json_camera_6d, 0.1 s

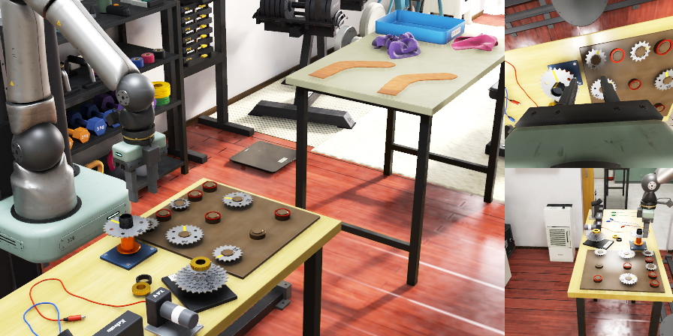R -232 50 1727, 1 90 43, 65 -33 69, 44. Camera 900, -1 -90 -43
{"arm": {"position": [-0.232, 0.050, 1.727], "rotation": [-0.763, -0.269, 0.588, 0.646, -0.334, 0.686], "gripper": 0.044}}

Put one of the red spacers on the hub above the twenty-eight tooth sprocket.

{"arm": {"position": [-0.223, 0.051, 1.751], "rotation": [-0.656, -0.320, 0.683, 0.755, -0.296, 0.586], "gripper": 0.044}}
